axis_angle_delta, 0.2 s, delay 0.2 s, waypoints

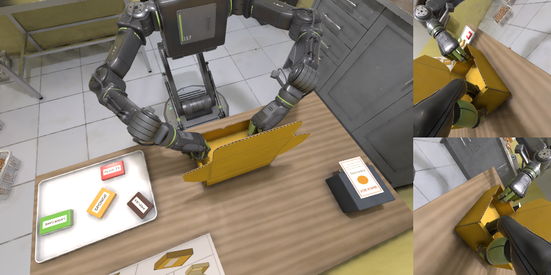R 616 -193 866, 34 -1 -94, -5 100 -3, 5, tips 16 46 122, 24 66 125, 6 66 123, -10 44 56, -22 42 51. L 618 54 867, 31 3 -95, 0 100 3, 6, tips 15 -45 122, 24 -65 125, 7 -66 124, -10 -43 56, -22 -42 51. Base. Camera 840 -239 1447, -43 17 -89, 35 94 1

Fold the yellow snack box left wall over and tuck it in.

right position: 0.0 -0.1 2.1; rotation: 0.44 0.10 -0.89 0.4; gripper: 2.8; thumb: 0.0 -1.9 0.2; index: 0.0 1.2 0.0; middle: 0.0 1.2 0.1; ring: 0.0 -0.1 0.2; little: 0.0 0.0 0.0
left position: 0.1 -0.2 2.0; rotation: 0.77 -0.24 -0.59 0.1; gripper: 2.8; thumb: 0.0 2.0 0.1; index: 0.0 -1.3 0.0; middle: 0.0 -1.1 0.1; ring: 0.0 0.1 0.2; little: 0.0 0.1 0.1
base: 0.0 0.0 0.0
